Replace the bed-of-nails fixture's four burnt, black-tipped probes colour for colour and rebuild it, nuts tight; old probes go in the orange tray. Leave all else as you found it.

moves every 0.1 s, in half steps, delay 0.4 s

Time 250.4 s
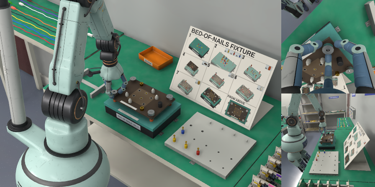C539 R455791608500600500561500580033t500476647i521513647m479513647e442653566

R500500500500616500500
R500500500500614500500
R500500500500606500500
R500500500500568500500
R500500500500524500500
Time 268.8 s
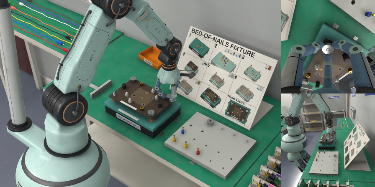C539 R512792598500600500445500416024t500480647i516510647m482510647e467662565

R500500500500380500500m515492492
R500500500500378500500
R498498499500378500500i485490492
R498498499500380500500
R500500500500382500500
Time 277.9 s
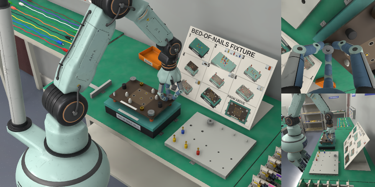C539 R512792598500600500401500513021t500481646i516510646m484510646e467662565

R500498500500496500500
hold
Rt500508496i488492494m512494494
R500500500500506500500t500503499i496497498m504498498
R500500500500518500500t500499500i501500500m499501500
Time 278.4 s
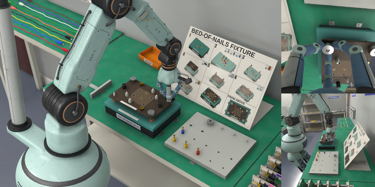C539 R512792598500600500408500460021t500481646i516510646m484510646e467662565

R500500500500556500500t500497500i503502500m497502500
R500500500500596500500t500496500i503502500m497501500
R500500500500616500500
R500500500500620500500t500499500
R500500500500618500500t500499500m498501500
R500500500500620500500
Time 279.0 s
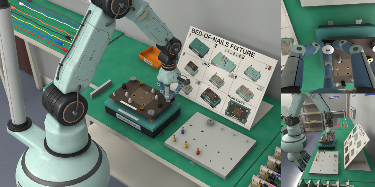C539 R512792598500600500401500488026t500479646i518510647m482512646e467662565

R500500500501622498500
R500500500501620498500i501500500m499500500
R500500500502618501500
R500500500502620501500
R500500500500620500500
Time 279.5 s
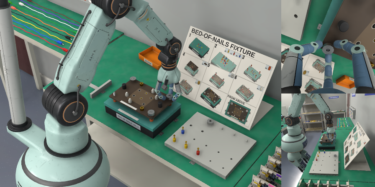C539 R512792598500600500456500590031t500476646i520512647m480512646e467662565

R500500500500620500500
R500500500500622500500
R500500500500622500500
R500500500500622500500
R500500500500620500500
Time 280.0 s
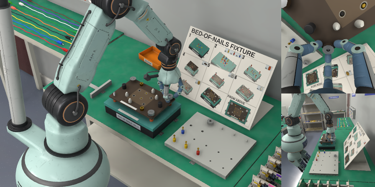C539 R512792598500600500561500579032t500476646i521512647m479512646e467662565

R500500500501618498500
R500500500501620498500
R500500500502620501500
R500500500502620501500
R500500500500620500500
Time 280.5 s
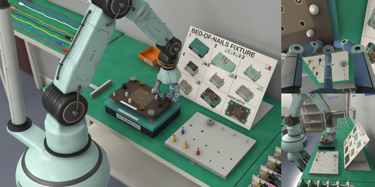C539 R512792598500600499599500490032t500476646i521512647m479512646e467662565

R500500500500622500500
R500500500500618500500
R500500500500620500500
R500500500500620500500
R500500500500614500500
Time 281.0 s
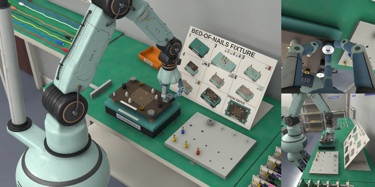C539 R512792598500600500524500403032t500476646i521512647m479512646e467662565

R500500500500572500500
hold
hold
hold
Rt500505500i495498500m504498500
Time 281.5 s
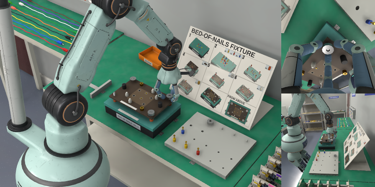C539 R512792598499600500435500424032t500476646i521512647m479512646e467662565

R500500500498498499500
R500500500500496500500t500505500i495498500m504498500
R500500500500486500500t500499500i495497500m504497500
R500500500500446500500t500501499i498499499m501499499
R500500500500404500500t500506497i493495496m508496496
R500500500500384500500t500512495i487491492m514493493
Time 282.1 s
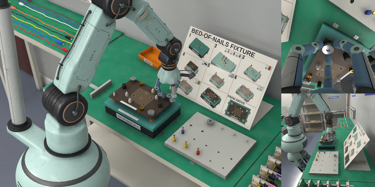C539 R512792598500600500433500426025t500480647i518510647m482511647e467662565

R502500501500380500500t500514494i484488490m516491491
R502500501500380500500
R500500500500378500500m514491492
R500498500500380500500i486488491
R500498500500380500500
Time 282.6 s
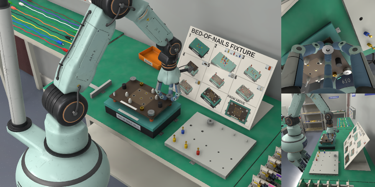C539 R512792598500600500497500400021t500481646i515511646m484509646e467662565

R500500500500380500500
R500500500500382500500
R500498500500380500500
R500498500500378500500
R498500499498380499500
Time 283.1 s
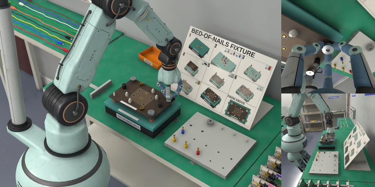C539 R512792598500600500589500455021t500481646i514511646m484509646e467662565

R498500499498380499500i487487491
R500498500500378500500
R500498500499380502500
R498500499500380500500
R498500499500380500500
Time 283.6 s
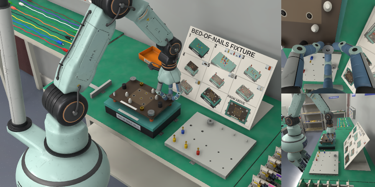C539 R512792598501600500572500569021t500481646i514511646m484509646e467662565

R498498499500380500500
R500500500498380499500
R501500498498380499500
R501498498500380500500
R501498498500380500500
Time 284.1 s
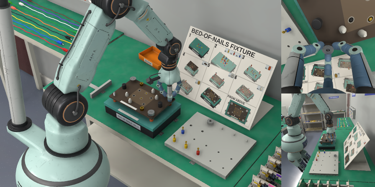C539 R512792599500600500480500598020t500481646i515511646m484509646e467662565

R501500498500380500500
R500500500500380500500
R500498500500388500500
R501498498500430500500
Rt500513494i487486492m513492493
